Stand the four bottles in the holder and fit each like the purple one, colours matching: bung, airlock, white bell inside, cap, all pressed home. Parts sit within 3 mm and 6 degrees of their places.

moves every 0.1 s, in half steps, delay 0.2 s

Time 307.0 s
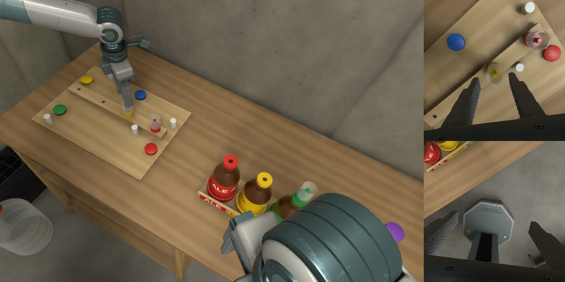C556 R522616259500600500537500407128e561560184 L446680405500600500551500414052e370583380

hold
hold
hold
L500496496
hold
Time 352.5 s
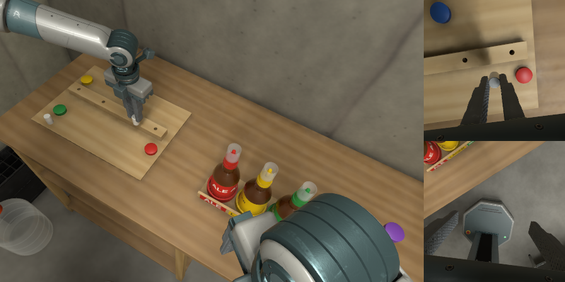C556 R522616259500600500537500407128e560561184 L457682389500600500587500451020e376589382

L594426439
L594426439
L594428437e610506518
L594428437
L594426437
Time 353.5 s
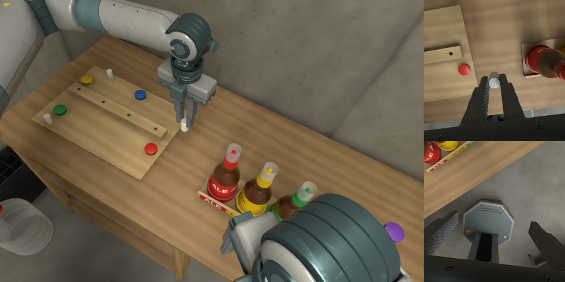C556 R522616259500600500537500407128e560561184 L498652364500600500587500451020e417592389

L600446432
Re501502502 L604452431e628478465
L606462430e624480460
L608468429e625478451
L609476427
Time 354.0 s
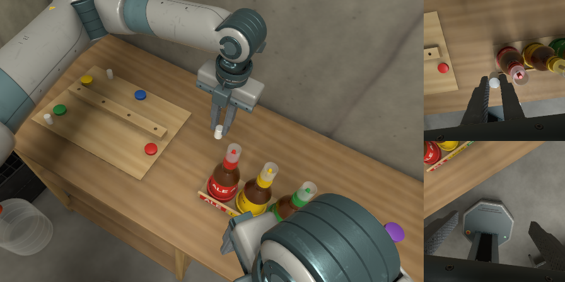C556 R522616259500600500537500407128e560561185 L519639350499600500587500451020e444589385

L609482427
L609488427
L609492427
L611498426
L609500427
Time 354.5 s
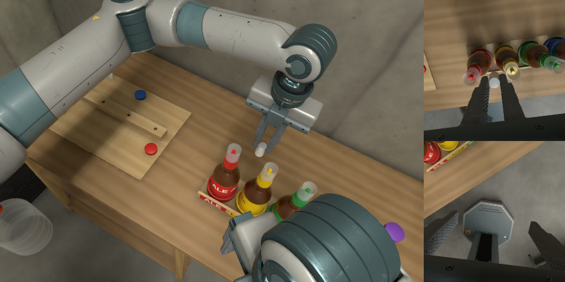C556 R522616259500600500537500407128e560561185 L543635336499600500587501451020e470585373

L597502433
L582506445e573494427
L560510460
L539514472
L518508487
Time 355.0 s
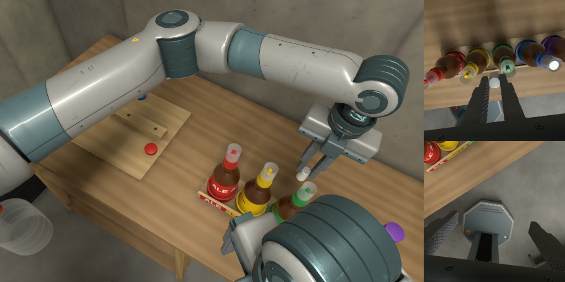C556 R522616259500600500537500407128e560561185 L566635321499600500587501451020e490584357

hold
L499500498
hold
hold
hold
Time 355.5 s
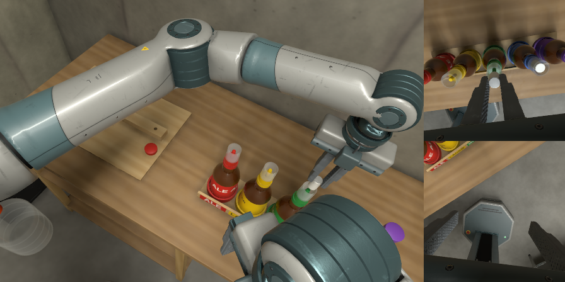C556 R522616259500600500537500407128e560562185 L571637318500600500587500451020e494584352

L499502498
L497504499
L497508499
L497510499
L497512499
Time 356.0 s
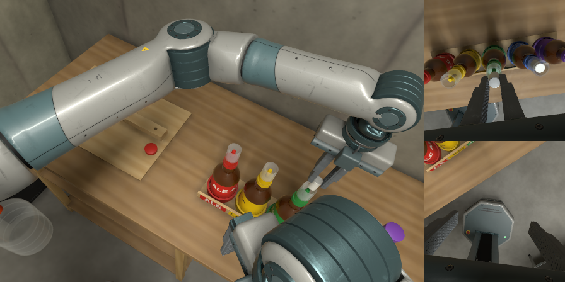C556 R522616259500600500537500407128e560562185 L571638318500600500587500451020e494585352

L497512499
L497512497
L497512497
L497514499
L497512499
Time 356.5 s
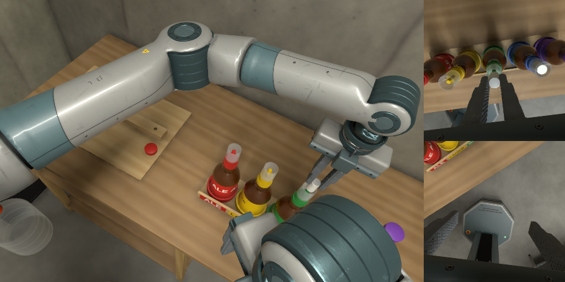C556 R522616259500600500537500407128e560562185 L571640318500600500587500451020e494586353

L497512499
L499512498
L499512498
L499512498
L497512497
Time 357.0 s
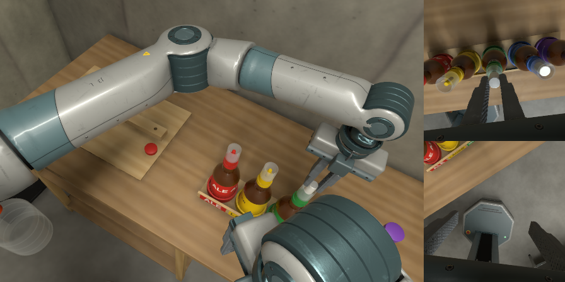C556 R522616259500600500537500407128e560562185 L571644318500600500587500451020e494588353

L497514497
L497512499
L497506499
hold
hold
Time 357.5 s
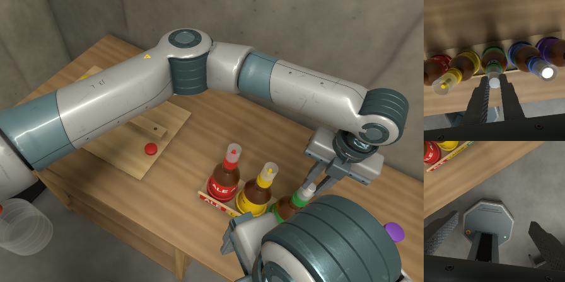C556 R522616259500600500537500407128e560562185 L571647318500600500587500451020e494590353

hold
hold
hold
L498498501
hold
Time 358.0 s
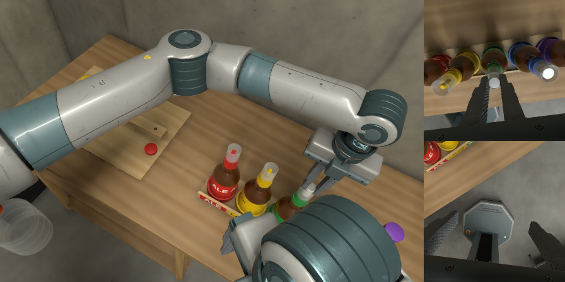C556 R522616259500600500537500407128e560562185 L571647318500600500587500451020e494590353

hold
hold
L497498499500500500518
hold
hold
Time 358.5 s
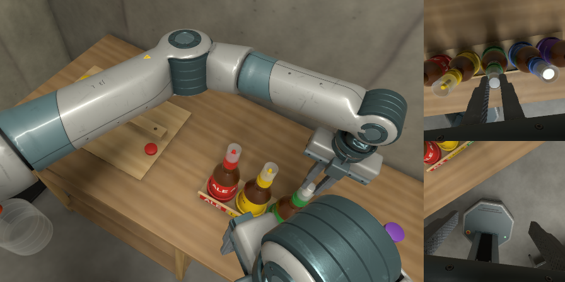C556 R522616259500600500537500407128e560562185 L571647318500600500587500451020e494590353

hold
hold
hold
L491476504
L478456515
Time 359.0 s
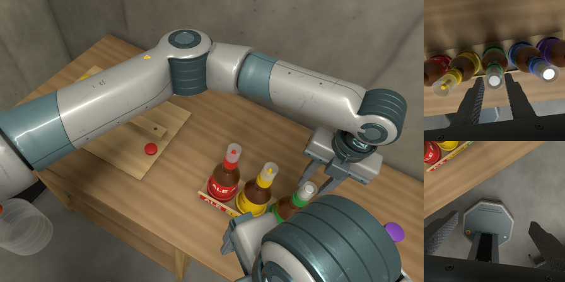C556 R522616259500600500537500407128e560562185 L571647318500600500587500451038e494590353

L454446541
L426456564e438480562
L405470583
L397482590
L397492590
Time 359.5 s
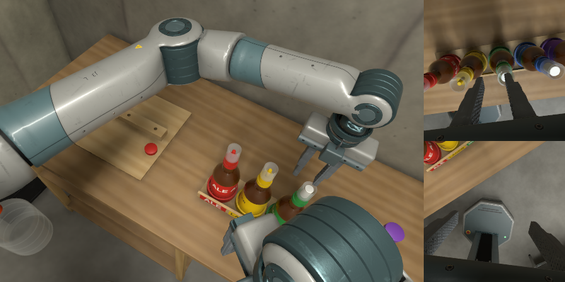C556 R522616259500600500537500407128e560561185 L565640324500600500587500451038e488587359

L397498590
L398502588
L397506588
L397510588e393508551
L397516590e390508544
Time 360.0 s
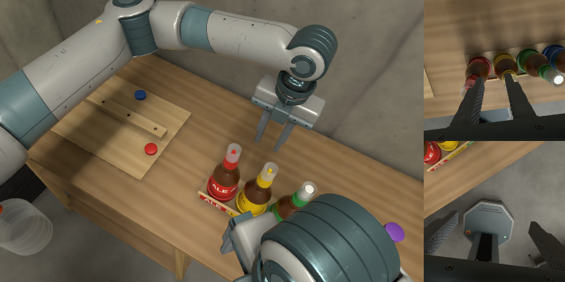C556 R522616259500600500537500407128e560561185 L543638344501600500587499451038e465588376

L398520588e391508539
L400526587
L401528584
L401536584
L402540586
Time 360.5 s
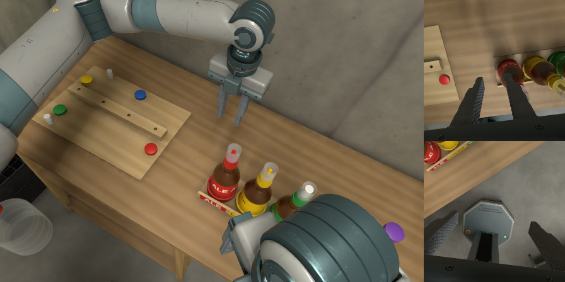C556 R522616259500600500537500407128e560562184 L521642363500600500587500451038e440590386

L404540585
L403542584
L403542584
L403544584
L403542584
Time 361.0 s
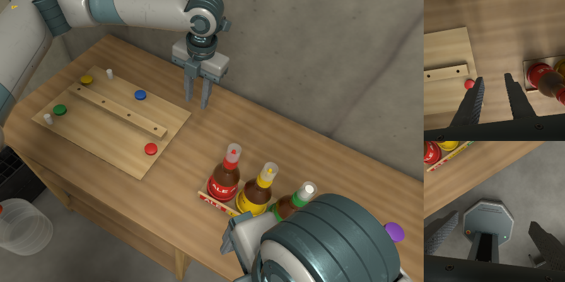C556 R522616259500600500537500407128e560562184 L501651382500600500587500451038e416593389

L403542584
L405542583
L404544585
L403544584
L403544584
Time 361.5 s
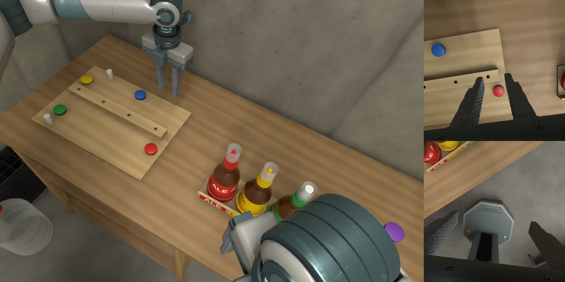C556 R522616259500600500537500407128e560562184 L480661401500600500587500451038e395594388

L403542584
L404542585
L404542585
L404542585
L405542583
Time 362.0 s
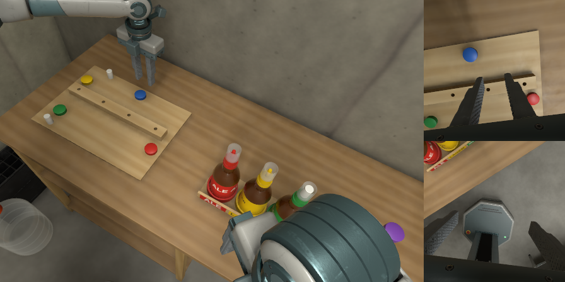C556 R522616259500600500537500407128e560562184 L459671419500600499587500451038e382592385

L403542584
L403542584
L404544585
L407544582
L417544574
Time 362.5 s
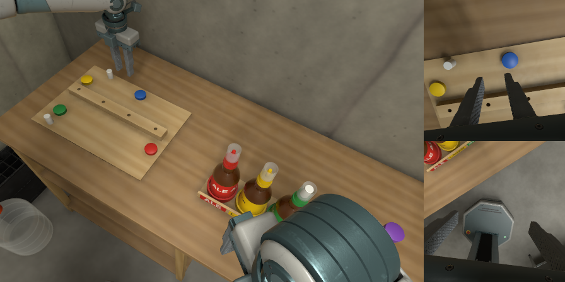C556 R522616259500600500537500407128e560562184 L439681438500600499587500451038e377591383

L431540560
L450534543
L467528525
L483516511
hold
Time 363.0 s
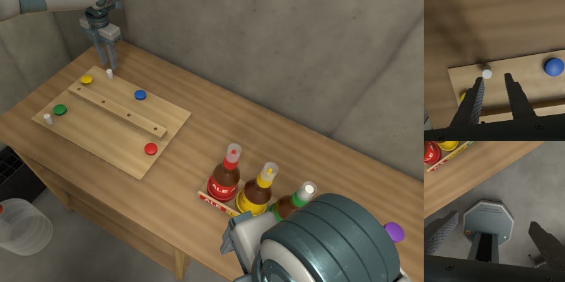C556 R522616259500600500537500407128e560562184 L422691453500600499587500451038e381594384

hold
hold
hold
hold
hold
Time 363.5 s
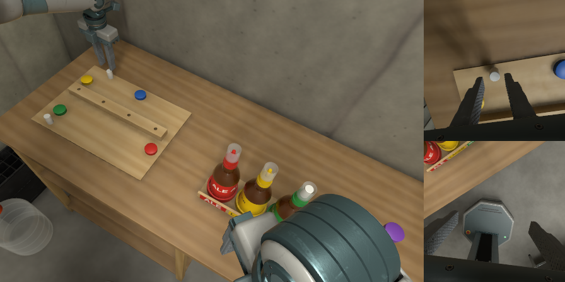C556 R522616259500600500537500407128e560562184 L420693455500600500587500451038e382595384

L500496496
hold
hold
hold
L499512498
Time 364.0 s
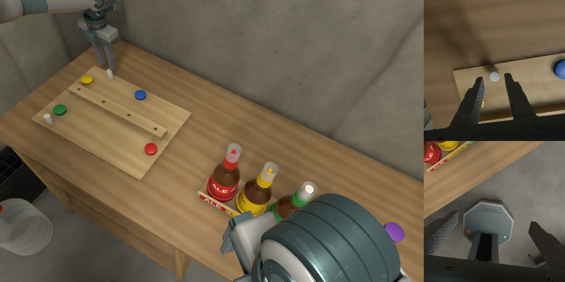C556 R522616259500600500537500407128e560562184 L420693455500600500587500451038e382595384

L499526498
L499536498
L499536498
L500524496
L499512496
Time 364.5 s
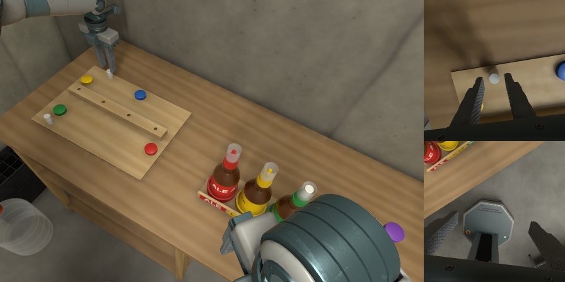C556 R522616259500600500537500407128e560562184 L420697455500600500587500451038e383597385

L497502497
hold
hold
L499498498500500500463
hold
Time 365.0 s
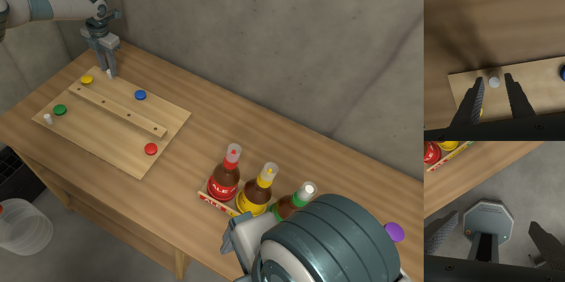C556 R522616259500600500537500407128e560562184 L420701455500600500587500451038e385598385

hold
hold
L499494496
L499482496
L499464496
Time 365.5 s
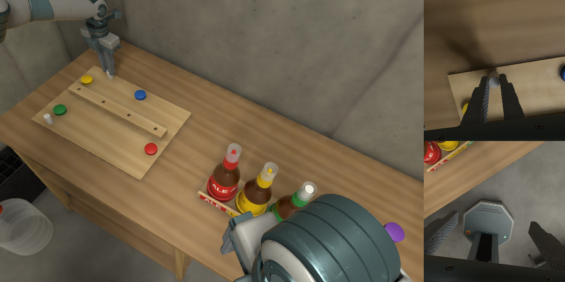C556 R522616259500600500537500407128e560562184 L420701455500600500587500451020e385598385

L499446498
L499436498
L499440496
L499452496
L499472496
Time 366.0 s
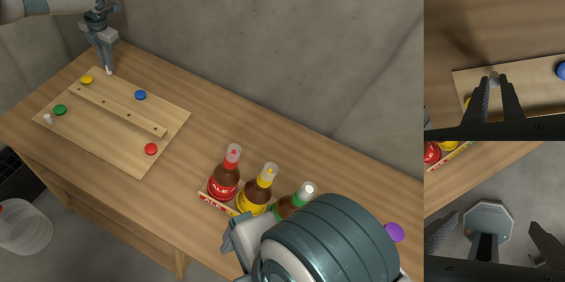C556 R522616259500600500537500407128e560562184 L420694455500600500587500451020e382595384

L501486497
hold
hold
hold
L511482483
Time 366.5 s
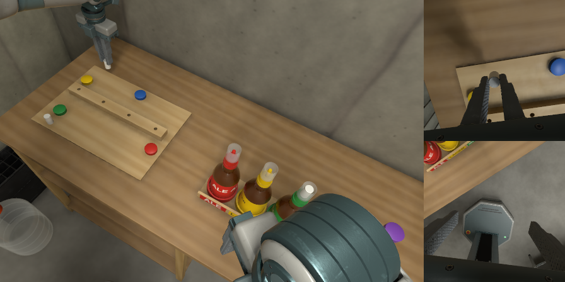C556 R522616259500600500537500407128e560562184 L420688455500600500587500451020e380594384

L527466469
L552454444
L570450426
L584450412
L588452409
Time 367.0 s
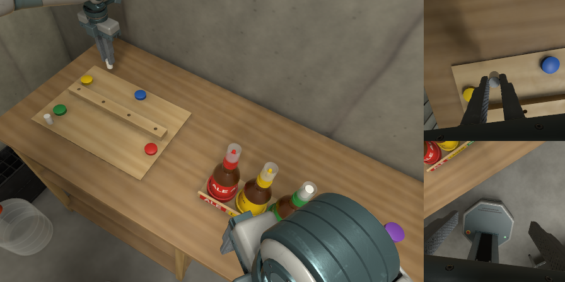C556 R522616259500600500537500407128e560562184 L424684451500600500587500451020e378592383

L589454408
L589456408
L589456408
L589456407
L589456408
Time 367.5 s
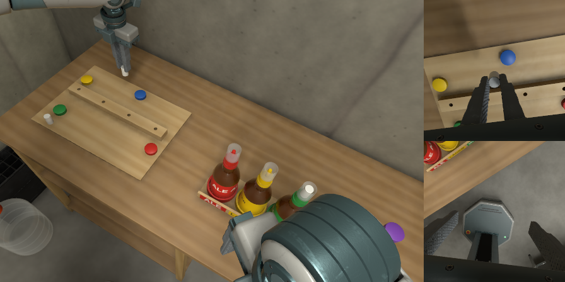C556 R522616259500600500537500407128e560562184 L443674433500600501587501451020e376590382

L589456408
L589456408
L589456408
L589456408
L589456407e575512517
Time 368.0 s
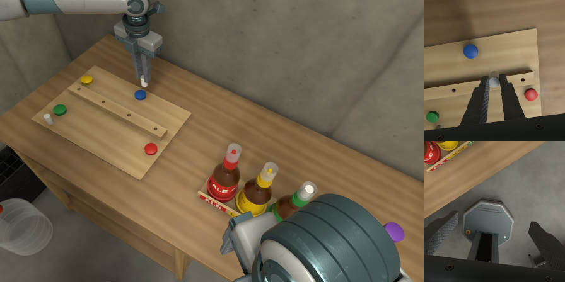C556 R522616259500600500537500407128e560562184 L463665414500600500587500451020e382592385

L589456408e581512516
L589456408e587508514
L589456408
L589454408
L587456407
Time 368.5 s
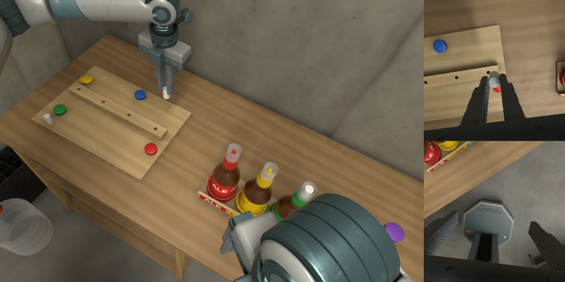C556 R522616259500600500537500407128e560562184 L482656395500600500587500451020e397595388

L587456407
L589456407
L589456408
L589458408
L589458408e618486479
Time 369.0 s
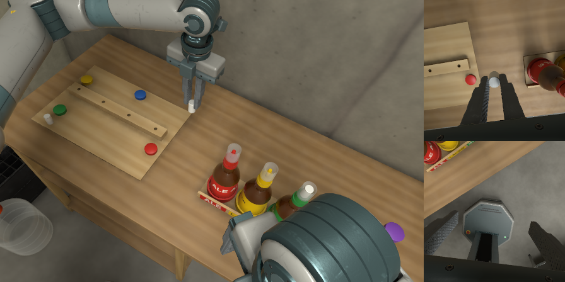C556 R522616259500600500537500407128e560562184 L502647375500600500587500451020e419596389

L591462406e616468473
Re503504503 L591464406e615460469
Re501508502 L591468406e611452465
L591472406e610460458
Re500504500 L592474405e611468449
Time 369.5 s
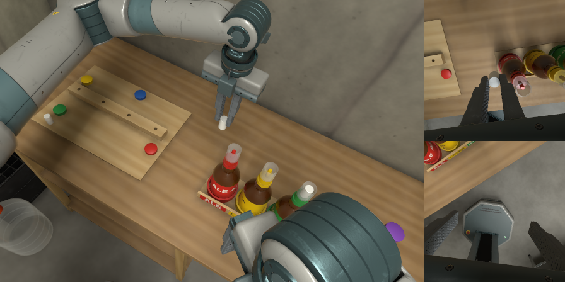C556 R522616259500600500537500407128e560560185 L522639356499600500587500451020e445592385

L591482406e609482444
L581494414e598494444
Re499502498 L570496426
L550502447
L531510465
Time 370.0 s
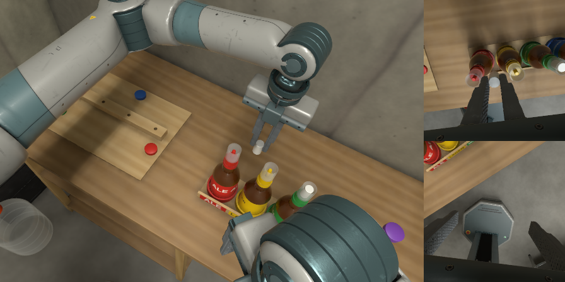C556 R522616259500600500537500407128e560563185 L541635337499600500587501451020e468586374

L512514481
L505506492
hold
L499498498
hold
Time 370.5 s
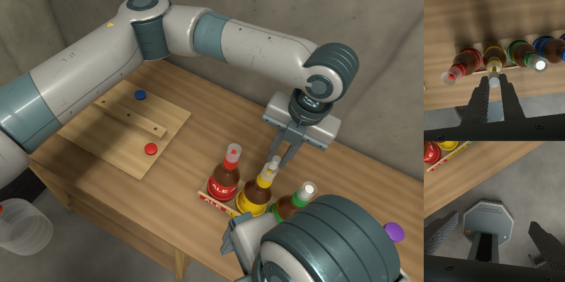C556 R522616259500600500537500407128e560561185 L549637329500600500587500451020e475585369

hold
hold
hold
L497498499
hold
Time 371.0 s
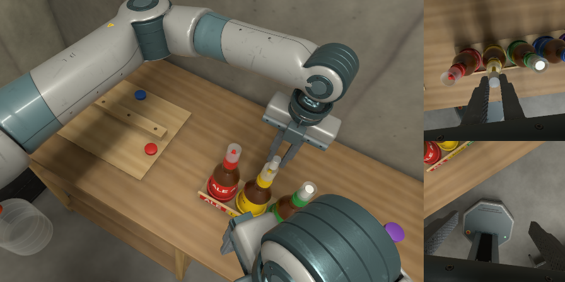C556 R522616259500600500537500407128e560561185 L549637329500600500587500451020e475585369

hold
L497500497
L497502499
L499506498
L499508498
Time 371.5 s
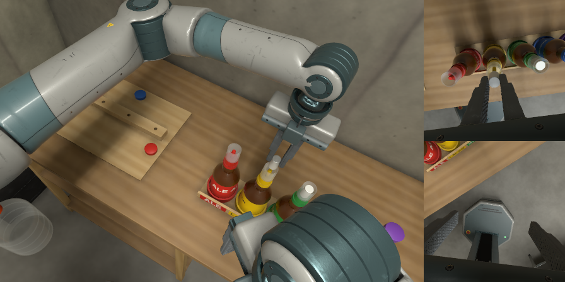C556 R522616259500600500537500407128e560561185 L549637330500600500587500451020e475585370

L499512498
L499512496
L497512497
L497512497
L497512499
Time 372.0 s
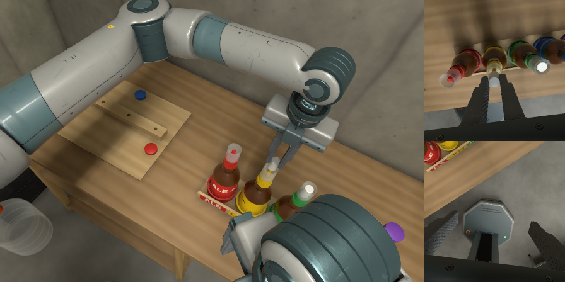C556 R522616259500600500537500407128e560561185 L549639330500600500587500451020e475587370

L499512498
L499512498
L499512496
L499512496
L499512496
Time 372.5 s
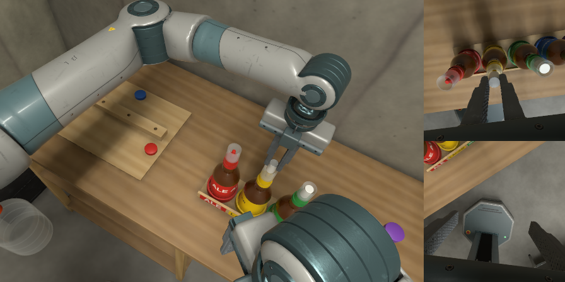C556 R522616259500600500537500407128e560561185 L549642330500600500587500451020e475588370

L497512499
L497512499
L497512497
L499510496
hold
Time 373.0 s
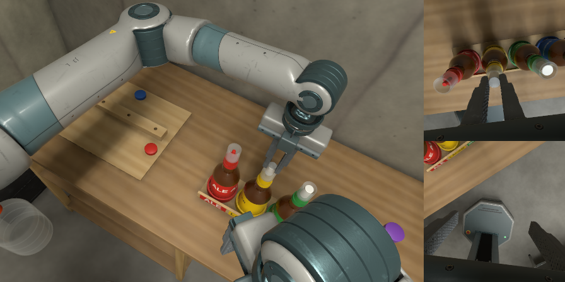C556 R522616259500600500537500407128e560561185 L549646330500600500587500451020e475590370

hold
hold
L497498499500500500517
L497498497
hold
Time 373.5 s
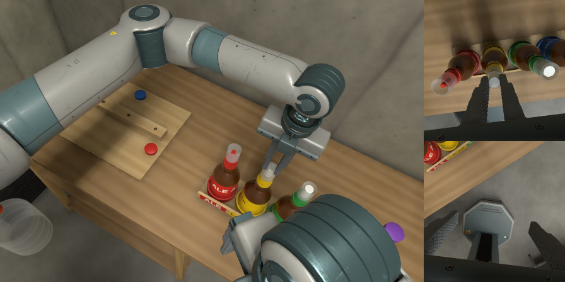C556 R522616259500600500537500407128e560561185 L549647330500600500587500451020e475591370

L499498496
hold
hold
L486478503
L469460509
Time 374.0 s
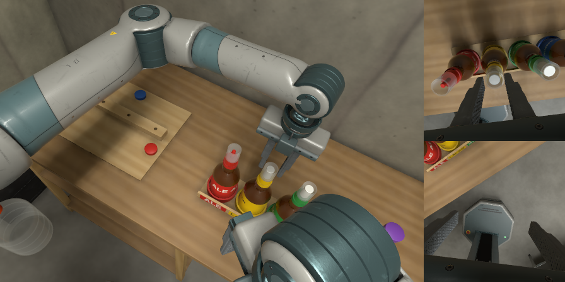C556 R522616259500600500537500407128e560561185 L549647330500600500587500451037e475591370

L436454522
L404464534
L380480545
L372492551
L372504551
